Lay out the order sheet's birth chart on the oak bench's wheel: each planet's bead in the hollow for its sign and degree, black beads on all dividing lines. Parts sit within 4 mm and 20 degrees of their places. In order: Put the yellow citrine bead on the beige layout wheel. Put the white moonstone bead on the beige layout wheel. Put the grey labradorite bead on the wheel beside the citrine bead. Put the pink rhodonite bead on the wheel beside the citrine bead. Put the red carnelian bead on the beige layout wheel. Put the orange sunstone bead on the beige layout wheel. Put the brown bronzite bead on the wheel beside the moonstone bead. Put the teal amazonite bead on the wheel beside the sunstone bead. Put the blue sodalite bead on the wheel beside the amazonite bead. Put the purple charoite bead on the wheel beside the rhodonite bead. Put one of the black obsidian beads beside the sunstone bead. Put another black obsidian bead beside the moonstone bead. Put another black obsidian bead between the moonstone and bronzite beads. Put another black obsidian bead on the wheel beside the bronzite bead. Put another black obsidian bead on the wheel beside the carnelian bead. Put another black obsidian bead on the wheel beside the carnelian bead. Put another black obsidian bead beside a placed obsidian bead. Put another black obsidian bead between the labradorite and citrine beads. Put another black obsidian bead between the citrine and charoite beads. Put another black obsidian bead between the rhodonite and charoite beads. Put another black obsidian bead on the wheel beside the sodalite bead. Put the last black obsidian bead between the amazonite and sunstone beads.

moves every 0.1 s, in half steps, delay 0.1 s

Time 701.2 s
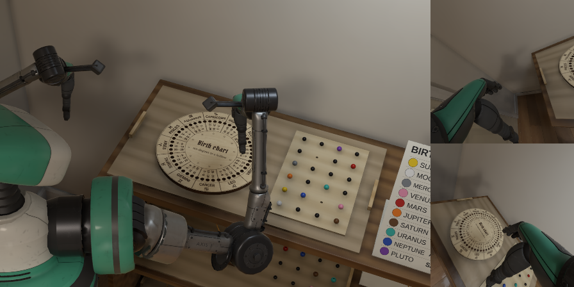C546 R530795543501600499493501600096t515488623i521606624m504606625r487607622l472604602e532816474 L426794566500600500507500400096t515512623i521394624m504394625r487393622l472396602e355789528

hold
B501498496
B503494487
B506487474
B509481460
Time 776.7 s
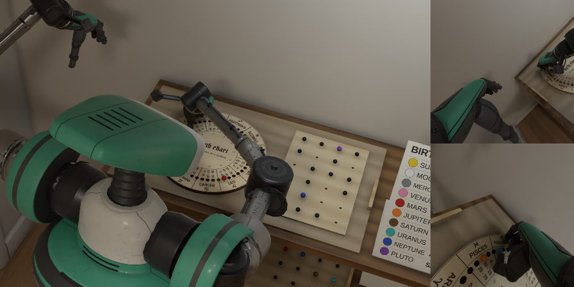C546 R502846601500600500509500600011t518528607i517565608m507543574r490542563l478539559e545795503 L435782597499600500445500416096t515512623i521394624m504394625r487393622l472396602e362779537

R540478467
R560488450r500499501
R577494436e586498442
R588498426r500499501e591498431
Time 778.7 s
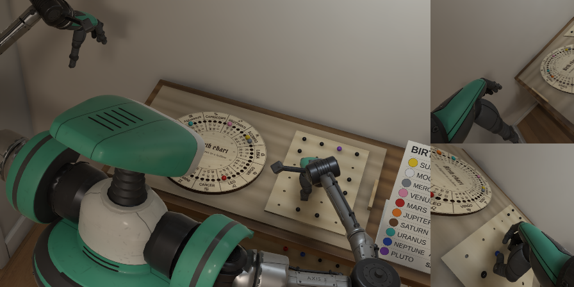C546 R575846540500600500509500600012t518528607i517566608m507543574r490540566l479539560e589791433 L435782597499600500446500416096t515512623i521394624m504394625r487393622l472396602e362779537

hold
R502500499
hold
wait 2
R497508500
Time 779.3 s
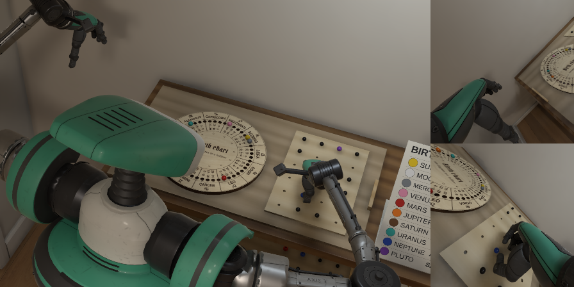C546 R576846540500600500509500600012t518528607i517566608m507543574r490540566l479539560e589791432 L435782597499600500445500416096t515512623i521394624m504394625r487393622l472396602e362779537

R494516499
R496522498
R499522498t500503500i500497500
R500518500t500505500i501495500
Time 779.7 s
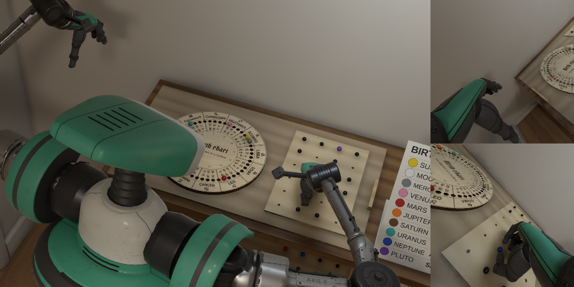C546 R575850539500600500509500600012t518528607i517566608m507543574r490540566l479539560e589792432 L435782597499600500445500416096t515512623i521394624m504394625r487393622l472396602e362779537

R498512501i501495500
Rt500503500i501494500
Ri500494500
Rt500501500i500494500
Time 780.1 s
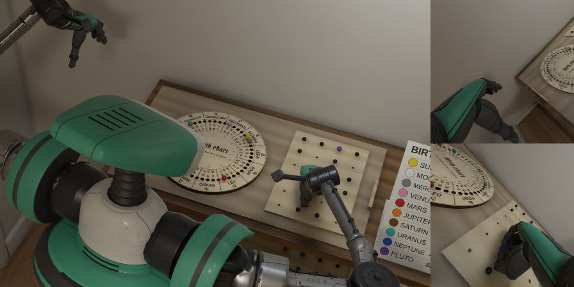C546 R575852539500600500509500600004t518533607i518560608m507543574r490540566l479539560e589793432 L435782597499600500445500416096t515512623i521394624m504394625r487393622l472396602e362779537

Ri500500499
Rt500500499i500498498m500500499l500500499
Rt500502498i500497498m500500497r500500497l500500497
Rt500503498i501496499
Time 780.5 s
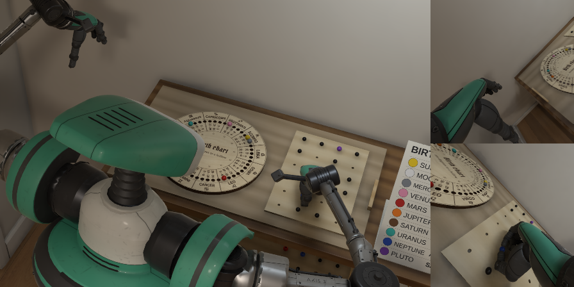C546 R575852540500600500509500600003t517532607i518558608m507544574r490540566l479539559e589793432 L435782597499600500445500416096t515512623i521394624m504394625r487393622l472396602e362779537

Rm500500497r500500497
Rm500500497r500500497l500500498
R502494499i500496498m500500497l500501498
R502482499m500500497r500501498l500501498
